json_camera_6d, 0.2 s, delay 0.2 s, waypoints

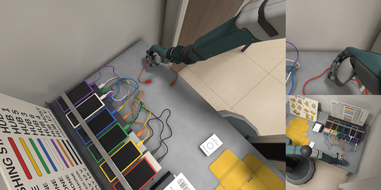R 24 -167 753, -54 44 71, -33 -89 31, 0, tips 17 36 106, 20 50 108, 7 44 65. Base. Camera 719, -5 -31 -95
{"arm": {"position": [0.024, -0.167, 0.753], "rotation": [-0.775, 0.067, -0.629, -0.325, -0.895, 0.306], "gripper": 0.000, "thumb": [0.017, 0.036, 0.106], "index": [0.020, 0.050, 0.108], "middle": [0.007, 0.044, 0.065]}, "base": [0.000, 0.000, 0.000]}

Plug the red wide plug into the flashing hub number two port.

{"arm": {"position": [0.040, -0.164, 0.749], "rotation": [-0.772, 0.073, -0.632, -0.331, -0.894, 0.301], "gripper": 0.000, "thumb": [0.018, 0.040, 0.105], "index": [0.020, 0.045, 0.105], "middle": [0.007, 0.044, 0.066]}, "base": [0.000, 0.000, 0.000]}
